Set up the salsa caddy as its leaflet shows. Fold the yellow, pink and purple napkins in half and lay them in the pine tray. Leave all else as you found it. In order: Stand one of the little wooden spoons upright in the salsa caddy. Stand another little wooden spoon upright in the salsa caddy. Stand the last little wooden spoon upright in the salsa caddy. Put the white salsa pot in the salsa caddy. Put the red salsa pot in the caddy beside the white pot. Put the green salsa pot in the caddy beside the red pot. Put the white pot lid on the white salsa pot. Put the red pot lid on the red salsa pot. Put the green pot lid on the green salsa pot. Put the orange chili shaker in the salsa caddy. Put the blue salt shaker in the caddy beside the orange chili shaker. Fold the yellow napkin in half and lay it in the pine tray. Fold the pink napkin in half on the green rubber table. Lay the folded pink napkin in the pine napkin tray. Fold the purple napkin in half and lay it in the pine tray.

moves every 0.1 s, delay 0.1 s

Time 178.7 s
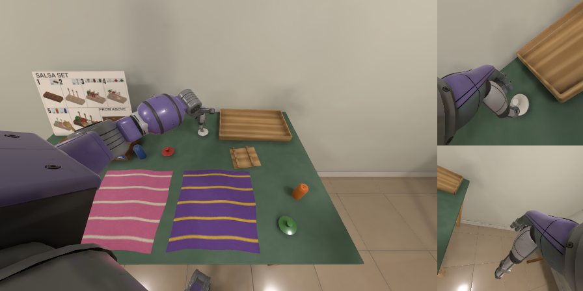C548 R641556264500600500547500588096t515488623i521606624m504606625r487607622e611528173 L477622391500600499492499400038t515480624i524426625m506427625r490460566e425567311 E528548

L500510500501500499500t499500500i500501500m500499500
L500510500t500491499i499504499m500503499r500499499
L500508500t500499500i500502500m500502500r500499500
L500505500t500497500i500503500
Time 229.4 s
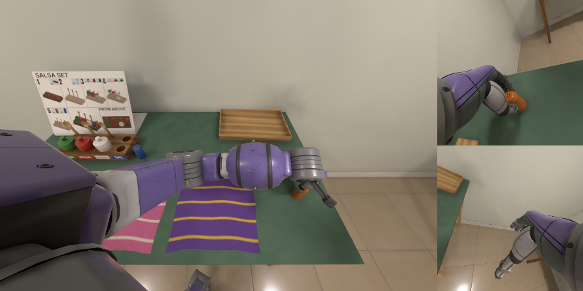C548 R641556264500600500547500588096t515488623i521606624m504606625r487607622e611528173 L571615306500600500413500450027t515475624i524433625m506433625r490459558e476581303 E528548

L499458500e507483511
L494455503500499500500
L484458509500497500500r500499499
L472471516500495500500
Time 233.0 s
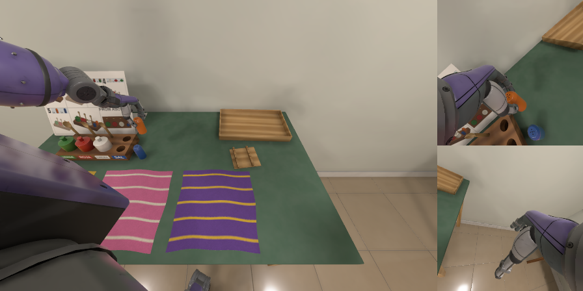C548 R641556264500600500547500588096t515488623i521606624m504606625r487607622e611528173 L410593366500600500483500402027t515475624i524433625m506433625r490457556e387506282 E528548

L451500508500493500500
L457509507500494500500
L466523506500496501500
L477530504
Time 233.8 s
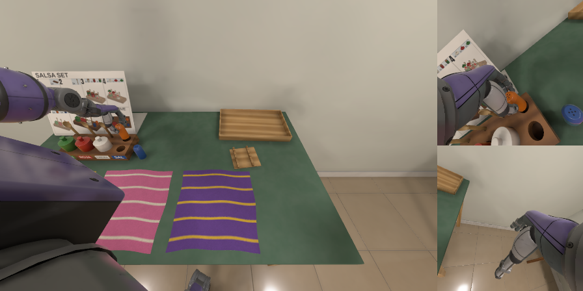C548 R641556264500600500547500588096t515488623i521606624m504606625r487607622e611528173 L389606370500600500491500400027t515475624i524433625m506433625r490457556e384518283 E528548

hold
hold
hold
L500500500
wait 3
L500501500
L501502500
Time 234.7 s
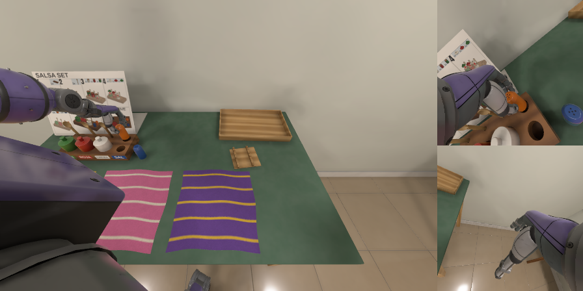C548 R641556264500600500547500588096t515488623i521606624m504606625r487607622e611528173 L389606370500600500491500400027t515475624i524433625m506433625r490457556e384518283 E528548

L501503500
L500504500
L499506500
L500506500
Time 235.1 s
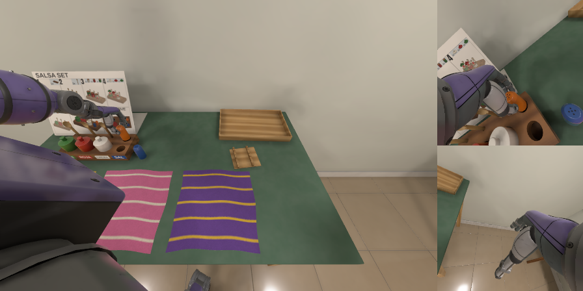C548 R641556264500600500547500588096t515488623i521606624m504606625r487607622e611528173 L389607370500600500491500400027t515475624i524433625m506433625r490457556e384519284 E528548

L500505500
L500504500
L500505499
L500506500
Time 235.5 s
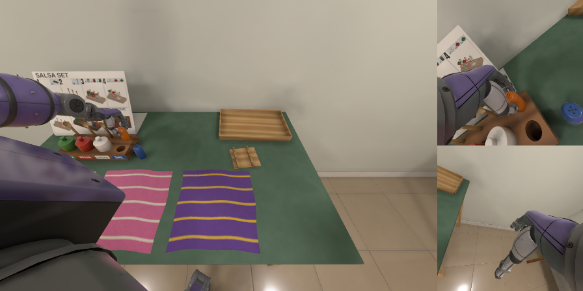C548 R641556264500600500547500588096t515488623i521606624m504606625r487607622e611528173 L389610370500600500491500400027t515475624i524433625m506433625r490457556e385520284 E528548

L500506500
L500505500
L500505500
L500505500
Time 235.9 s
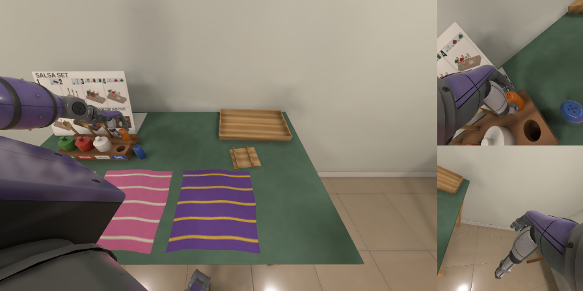C548 R641556264500600500547500588096t515488623i521606624m504606625r487607622e611528173 L389612370500600500491500400027t515475624i524433625m506433625r490457556e385522285 E528548

L500505500
L500505500
L500505500
L500505500
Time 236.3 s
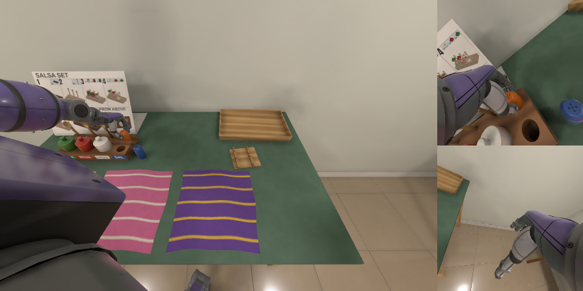C548 R641556264500600500547500588096t515488623i521606624m504606625r487607622e611528173 L389615370500600500491500400027t515475624i524433625m506433625r490457556e385523286 E528548

L500504500
L500500500
Lt502485497m499506499
hold
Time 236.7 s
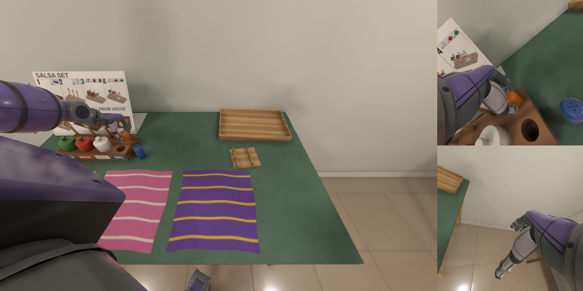C548 R641556264500600500547500588096t515488623i521606624m504606625r487607622e611528173 L389615370500600500491500400027t515475624i524433625m506433625r490457556e385524286 E528548

hold
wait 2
Lt501486497
Lt501493499i500503499m500503499
Lt501500500i500499500m500499500
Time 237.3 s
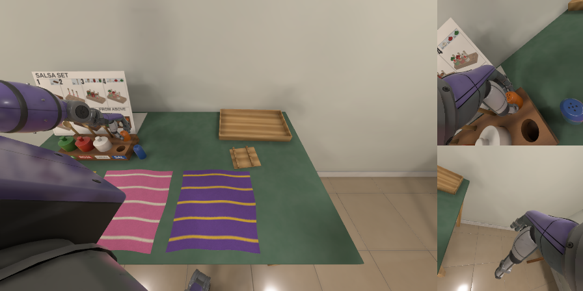C548 R641556264500600500547500588096t515488623i521606624m504606625r487607622e611528173 L389615370500600500491500400027t516475624i524433625m505433625r490457556e385524286 E528548

Lt500501500
Lt500501500i500498500m500498500
Lt500502500i500498500m500498500
Lt500503500i500497500m500496500
Lt500508500i500491500m500491500r500502504
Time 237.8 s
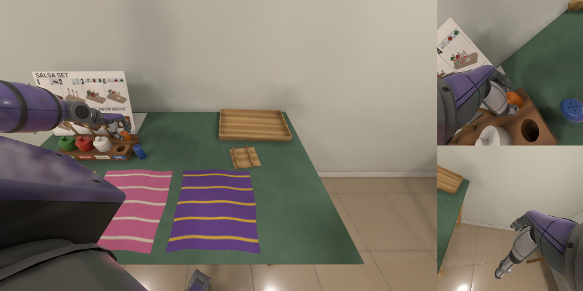C548 R641556264500600500547500588096t515488623i521606624m504606625r487607622e611528173 L389615370500600500491500400032t516478625i524431625m505431625r490457556e385524286 E528548

Li500491500m500491500r500501505
Lt499505500m501493500r500501505
Lr500501506
Li500499500r500501505
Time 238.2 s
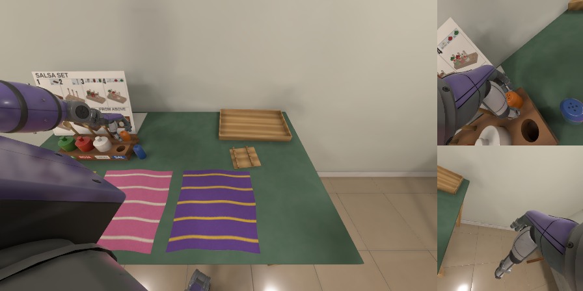C548 R641556264500600500547500588096t515488623i521606624m504606625r487607622e611528173 L389615370500600500491500400049t515485625i524421625m506421625r490459561e385524286 E528548

hold
hold
Lr500500501
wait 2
L500493499
L500484499
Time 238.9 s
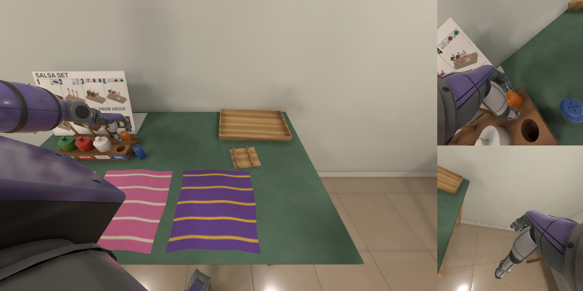C548 R641556264500600500547500588096t515488623i521606624m504606625r487607622e611528173 L389615370500600500491500400050t515486625i524421625m506420625r490459566e385523285 E528548

L500475499
L502472498500501499500
L506476495500505499500
L511484491500509500500
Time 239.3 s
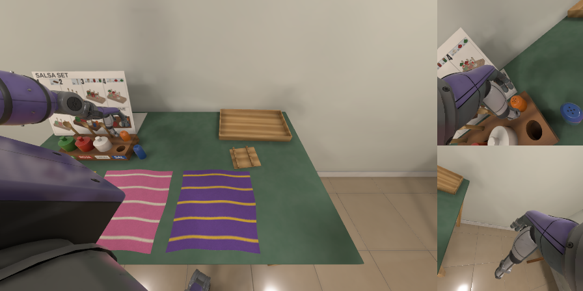C548 R641556264500600500547500588096t515488623i521606624m504606625r487607622e611528173 L390605369500600501490501400050t515486625i524421625m506420625r490459566e384516282 E528548

L515491487500512500500
L517496485499514500500
L518499485499515500500
L519499484500516499500
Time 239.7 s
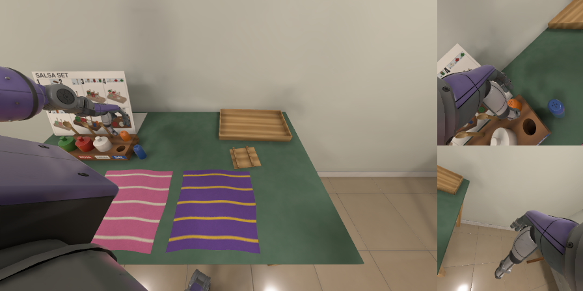C548 R641556264500600500547500588096t515488623i521606624m504606625r487607622e611528173 L396601364500600500472500404050t515486625i524421625m506420625r490459566e382515277 E528548

L519499484500515499500
L518499484500515500500
L518500484500515500500
L518501485499514499500
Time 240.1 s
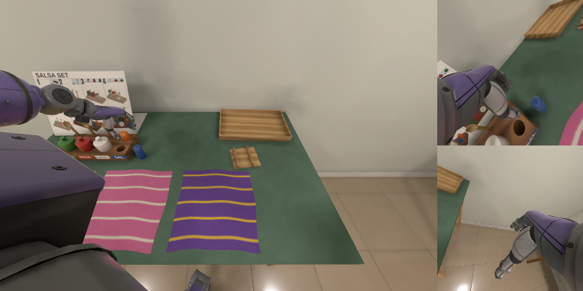C548 R641556264500600500547500588096t515488623i521606624m504606625r487607622e611528173 L403601357500600501453501412050t515486625i524421625m506420625r490459566e381515274 E528548

L516505487499513499500
L512511489500510500500
L507514494500506500500
L502513498
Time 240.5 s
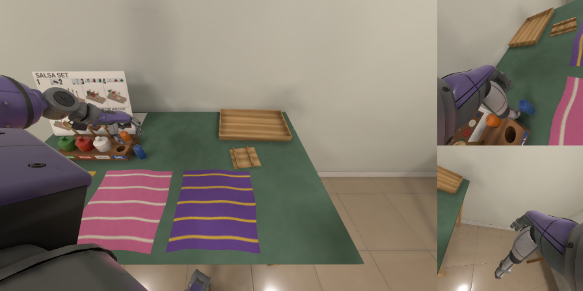C548 R641556264500600500547500588096t515488623i521606624m504606625r487607622e611528173 L410604351500600500436500423050t515486625i524421625m506420625r490459566e380518273 E528548

L500509500
hold
hold
hold
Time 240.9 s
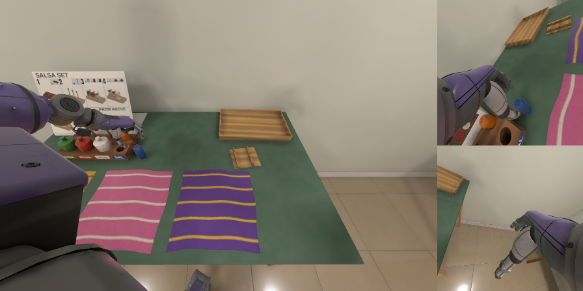C548 R641556264500600500547500588096t515488623i521606624m504606625r487607622e611528173 L411607351501600500436501423050t515486625i524421625m506420625r490459566e380519274 E528548

L500504500
L500509500
L500513500
L500516500
L500518500
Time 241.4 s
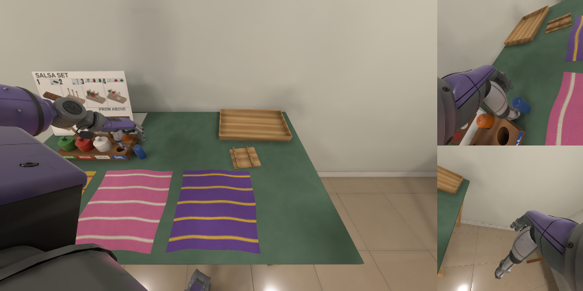C548 R641556264500600500547500588096t515488623i521606624m504606625r487607622e611528173 L411611351501600500436501423050t515486625i524421625m506420625r490459566e381521276 E528548

L500517500500500501500
L500514500
L500509500
L500505500
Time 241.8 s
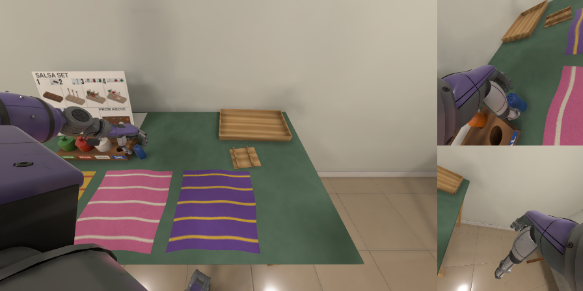C548 R641556264500600500547500588096t515488623i521606624m504606625r487607622e611528173 L411617351500600500436500423050t515486625i524421625m506420625r490459566e381524277 E528548

hold
L500500500
hold
Lt500497500i500503500m500503500
Lt500495500i500505500m500505500
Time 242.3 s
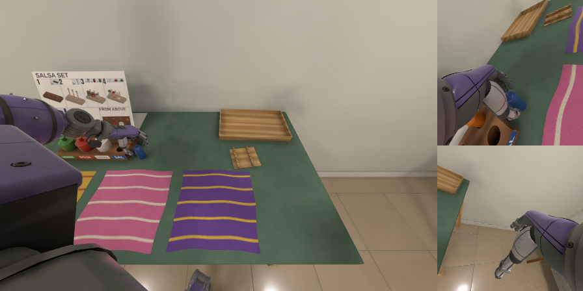C548 R641556264500600500547500588096t515488623i521606624m504606625r487607622e611528173 L411618351500600500436500423049t515485625i524421625m506421625r490459566e381524278 E528548

Lt500495500i500505500m500505500
Lt500495500i500505500m500505500
Lt500495500i500505500m500505500
Lt500495500i500505500m500505500
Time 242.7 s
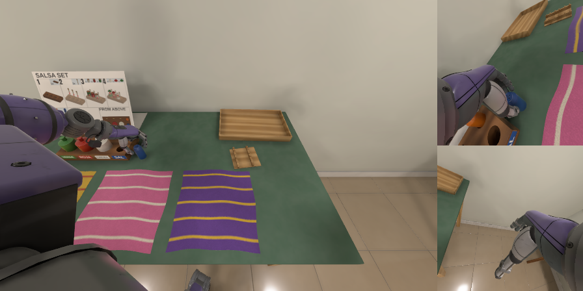C548 R641556264500600500547500588096t515488623i521606624m504606625r487607622e611528173 L411618351500600500436500423036t515479625i524428625m506428625r490459566e381524278 E528548

Lt500495500i500505500m500505500
Lt500495500i500505500m500505500
Lt500499500i500505500m500502500
Lt500496499i500501500
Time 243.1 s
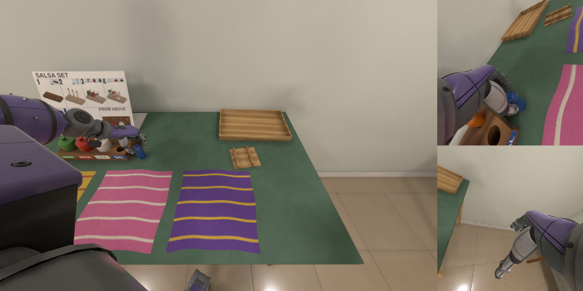C548 R641556264500600500547500588096t515488623i521606624m504606625r487607622e611528173 L411618351500600500436500423029t515477625i524433626m506432626r490459566e381524278 E528548

Lt501490497i499502499m500504498r500500499
Lt501484496i499505498m500506497r500500497
Lt501484496i499507498m500508497
Lr500500497
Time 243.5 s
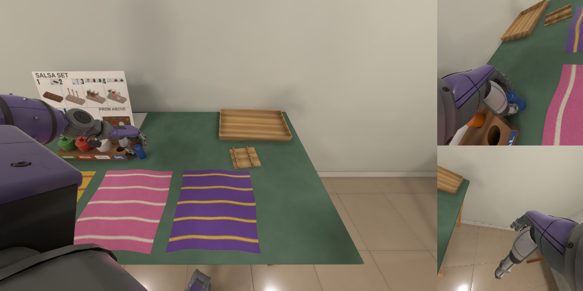C548 R641556264500600500547500588096t515488623i521606624m504606625r487607622e611528173 L411619351500600500436500423027t515475624i524433625m507432625r490459564e381524278 E528548

Lr500500497
hold
Lr500500497
L500499500
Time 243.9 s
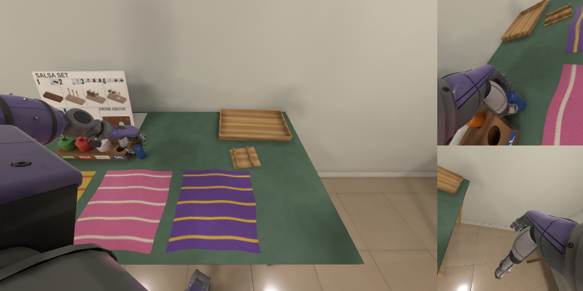C548 R641556264500600500547500588096t515488623i521606624m504606625r487607622e611528173 L411618351500600500436500423027t515475624i524433625m507432625r490459561e381524278 E528548

L500494500r500499497
L500488500
L500482500
L500477500r500499498
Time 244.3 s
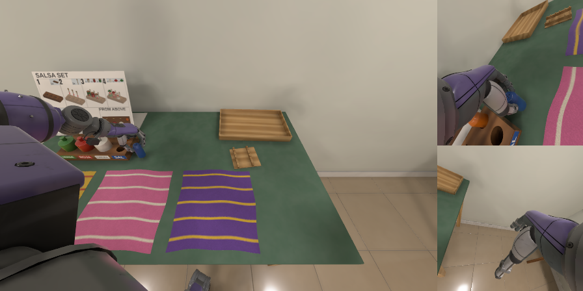C548 R641556264500600500547500588096t515488623i521606624m504606625r487607622e611528173 L411615351500600500436500423027t515475624i524433625m507432625r490458558e381523277 E528548

L500475500
L499476500
L496478501
L491480501
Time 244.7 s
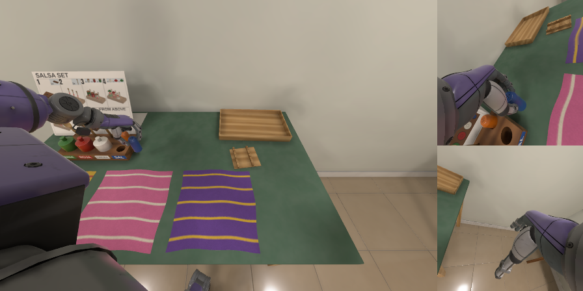C548 R641556264500600500547500588096t515488623i521606624m504606625r487607622e611528173 L410603351500600500436500423027t515475624i524433625m507432625r490458556e380517272 E528548

L484488502499502500500
L479495503500503499500
L477500504500503499500
L476500504500503500500
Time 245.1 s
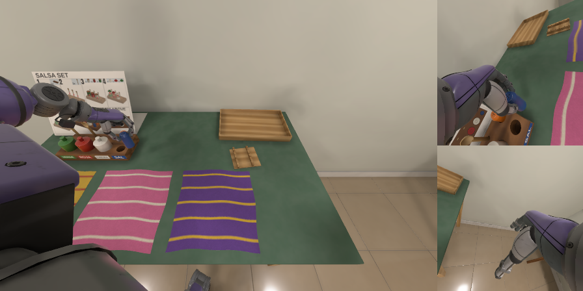C548 R641556264500600500547500588096t515488623i521606624m504606625r487607622e611528173 L402600352500600500433500426027t515475624i524433625m507432625r490458556e379519271 E528548

L475500504500503500500
L476501503500502500500
L479506503500502501500
L483510502500502501500
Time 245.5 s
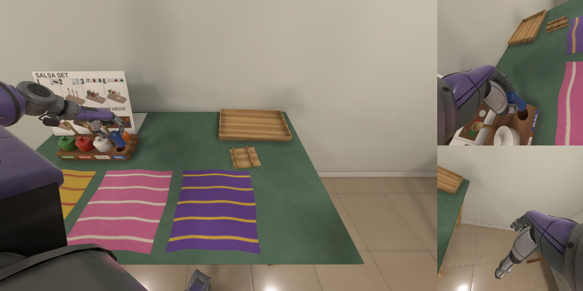C548 R641556264500600500547500588096t515488623i521606624m504606625r487607622e611528173 L392601354500600500430500428027t515475624i524433625m507432625r490458556e379522273 E528548

L491511502
L497510501
L500506500
hold
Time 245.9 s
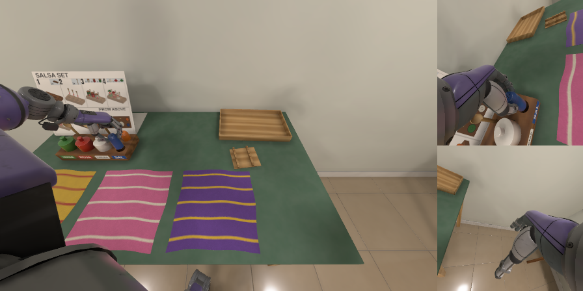C548 R641556264500600500547500588096t515488623i521606624m504606625r487607622e611528173 L389605354500600500430500429027t515475624i524433625m507432625r490458556e380524275 E528548

hold
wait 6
L500501499
L500502499
L500504499
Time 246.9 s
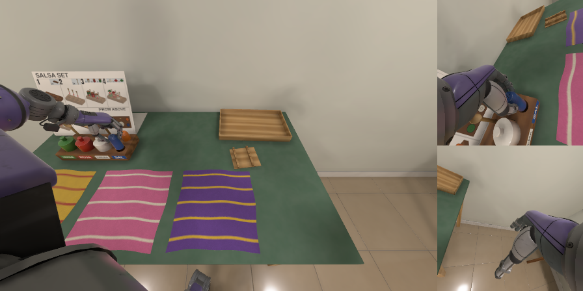C548 R641556264500600500547500588096t515488623i521606624m504606625r487607622e611528173 L389606354500600500430500429027t515475624i524433625m507432625r490458556e380524275 E528548

L500505500
L500505500
L500505500
L500505499
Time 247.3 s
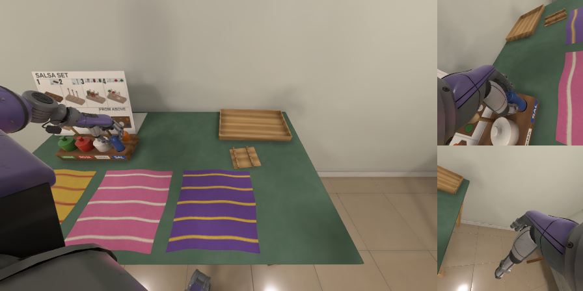C548 R641556264500600500547500588096t515488623i521606624m504606625r487607622e611528173 L389608354500600500430500429027t515475624i524433625m507432625r490458556e380525275 E528548

L500505500
L500505500
L500506500
L500506500
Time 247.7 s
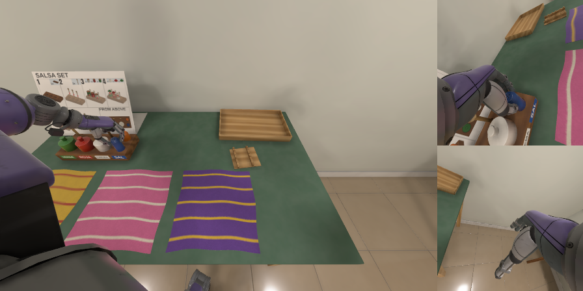C548 R641556264500600500547500588096t515488623i521606624m504606625r487607622e611528173 L389610354500600500430500429027t515475624i524433625m507432625r490458556e380526276 E528548

L500505500
L500505500
L500505500
L500505500t502485497m499508498r500499500
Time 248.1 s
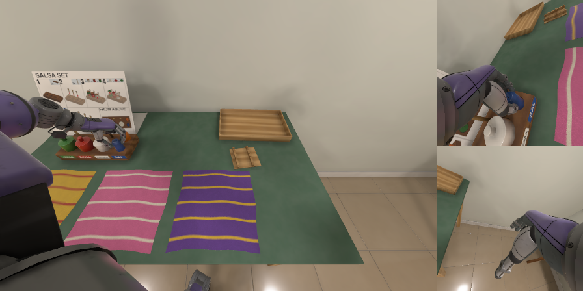C548 R641556264500600500547500588096t515488623i521606624m504606625r487607622e611528173 L389613354500600500430500429027t515475624i524433625m507432625r490458556e381527277 E528548

L500505500
L500505500
L500506500
L500505500
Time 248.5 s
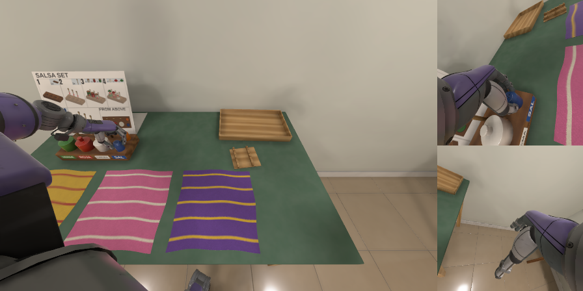C548 R641556264500600500547500588096t515488623i521606624m504606625r487607622e611528173 L389615354500600500430500429027t516475625i524433625m506432626r490457556e381527278 E528548

L500499500
hold
hold
hold
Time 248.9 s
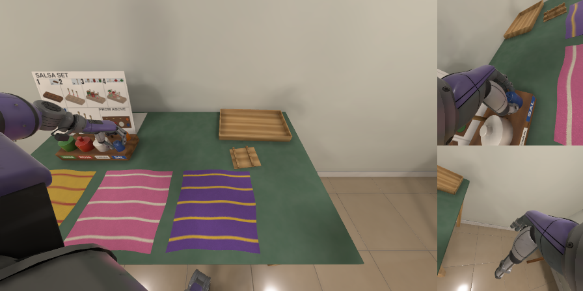C548 R641556264500600500547500588096t515488623i521606624m504606625r487607622e611528173 L389615354500600500430500429027t516475625i524433625m506432626r490457556e381527278 E528548

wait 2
Lt500489497i499505499m500505498
Lt500496499i500502499m500502499
Lt500501500i500499500m500499500
Lt500501500m500499500
Lt500502500i500498500m500498500
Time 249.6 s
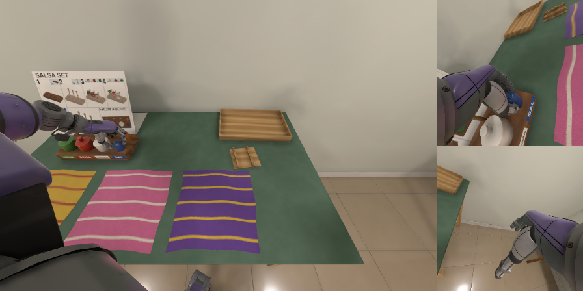C548 R641556264500600500547500588096t515488623i521606624m504606625r487607622e611528173 L389615354500600500430500429030t516476625i524432625m506431626r490457556e381527278 E528548

Lt500502500i500497500m500498500
Lt500505500i500494500m500495500r500501502
Lt500507500i500492500m500492500r500501505
L500501500r500503506
